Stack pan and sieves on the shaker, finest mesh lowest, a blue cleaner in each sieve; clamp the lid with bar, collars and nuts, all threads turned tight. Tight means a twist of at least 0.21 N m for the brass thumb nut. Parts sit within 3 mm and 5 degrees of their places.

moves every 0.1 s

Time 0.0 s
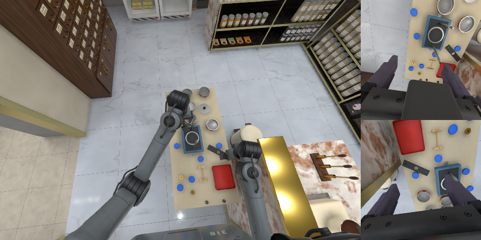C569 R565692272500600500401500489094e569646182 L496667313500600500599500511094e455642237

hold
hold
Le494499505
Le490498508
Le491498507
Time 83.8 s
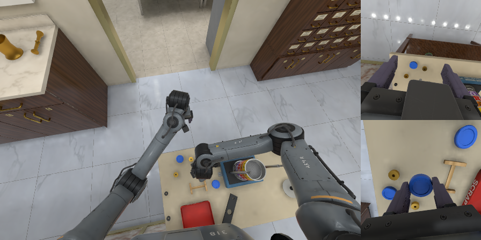C568 R527711252500600500545499411046e592618277 L503668312500600500600500508094e456643241

B463496446
B463495444
B468496452
B477497467
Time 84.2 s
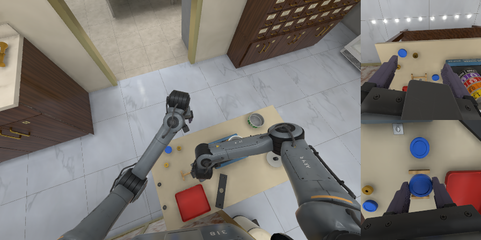C569 R524709251500600499546499411046e589616277 L501666311500600500600500508094e453641242

B490499485
hold
hold
hold
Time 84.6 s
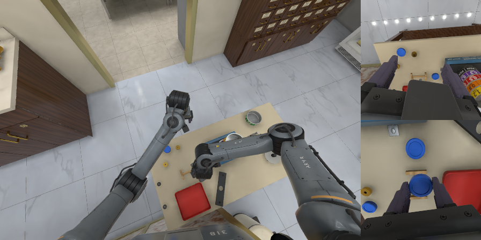C569 R524708253500600500548500412046e591615277 L499665312500600500599500511094e455640239

hold
hold
hold
R500496505500497500500
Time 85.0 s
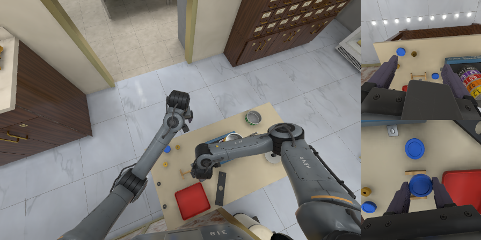C569 R525708253500600499549499413046e591615277 L499665312500600500599500511094e455640240

R500492511500494500500
R500486522500488500500
R501480533500483500500
R505475544500480500500
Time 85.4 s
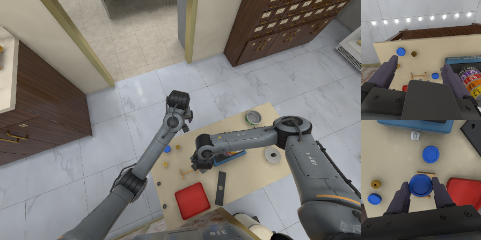C569 R525701264500600500566499425046e592609281 L499665312500600500599500511094e455640240

R509472551500478500500e511464515
R515470553500480500500e513455516
R521469552500483500500e518457510
R528466546500486500500e526463501
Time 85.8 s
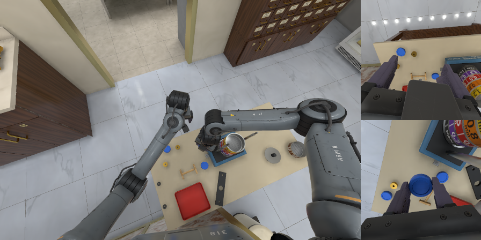C569 R533687287500600500585500447046e598591287 L499665312500600500599500511094e455640239

R534464537500488500500e530467494
R539463526500491500500e533462490
R541465515500494500500e534464485
R543472501500496500500e537474477
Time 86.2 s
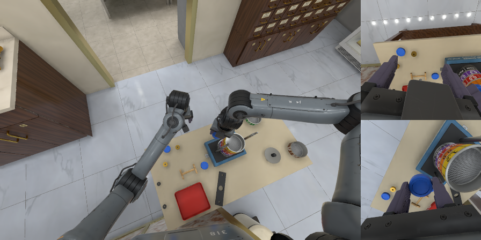C569 R550671297500600500591500458046e613575282 L499665312500600500599500511094e455640239

R544482490
R544493482500499500500
R541502478
R530510481
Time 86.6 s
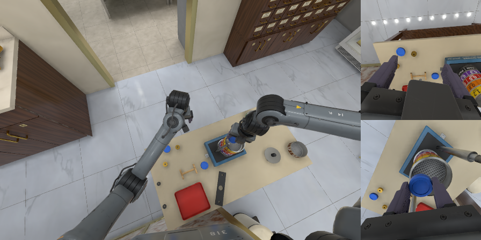C569 R569669289500600500591500459046e630571267 L499665312500600500599500511094e455640240

R518516488
R508522495
R502524499500499499500
R499520500
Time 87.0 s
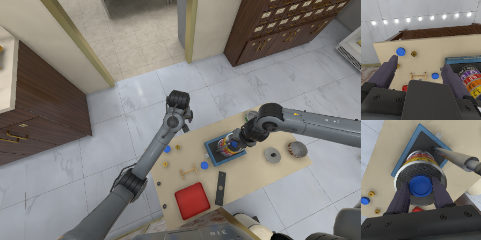C569 R572678287501600500592499460046e633575263 L499665312500600500599500511094e455640240

R500515500500500500500
R501509500
hold
hold
hold
